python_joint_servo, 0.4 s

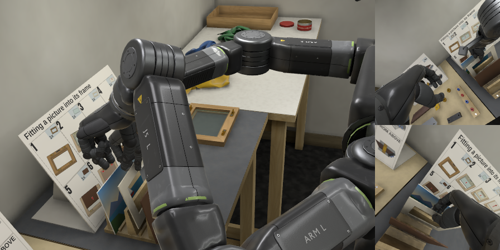R joints 94 -6 -89 61 70 -80 63, 539 122 157, -21 -2 -98, 97 9 -21, 0, tips 15 40 124, 24 52 126, 6 53 125, -10 40 60, -21 40 54. L joints 90 67 -51 114 79 -99 42, 429 323 334, 0 0 -100, -100 0 0, 20, tips 15 -30 124, 24 -65 125, 6 -64 125, -10 -40 66, -22 -39 60. Torso joints 324. Base. Camera 40 801 754, 39 -77 -51, -90 -42 -6
right.servo_j([1.636, -0.097, -1.548, 1.065, 1.219, -1.399, 1.093])
right.gripper.move(0.000)
right.move_thumb(0.015, 0.040, 0.124)
right.move_index(0.024, 0.052, 0.126)
right.move_middle(0.006, 0.053, 0.125)
right.move_ring(-0.010, 0.040, 0.060)
right.move_little(-0.021, 0.040, 0.054)
left.servo_j([1.575, 1.168, -0.889, 1.995, 1.371, -1.725, 0.725])
left.gripper.move(0.020)
left.move_thumb(0.015, -0.030, 0.124)
left.move_index(0.024, -0.065, 0.125)
left.move_middle(0.006, -0.064, 0.125)
left.move_ring(-0.010, -0.040, 0.066)
left.move_little(-0.022, -0.039, 0.060)
torso.move(0.324)
base.move(0.000, 0.000, 0.000)

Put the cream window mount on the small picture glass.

right.servo_j([1.753, 0.046, -1.485, 1.122, 1.317, -1.482, 0.984])
right.move_thumb(0.017, 0.057, 0.117)
right.move_index(0.022, 0.045, 0.122)
right.move_middle(0.005, 0.046, 0.121)
right.move_ring(-0.010, 0.041, 0.057)
right.move_little(-0.021, 0.041, 0.052)
left.servo_j([1.577, 1.167, -0.889, 1.995, 1.371, -1.727, 0.725])
left.move_index(0.024, -0.065, 0.126)
left.move_middle(0.007, -0.064, 0.125)
left.move_little(-0.021, -0.039, 0.060)
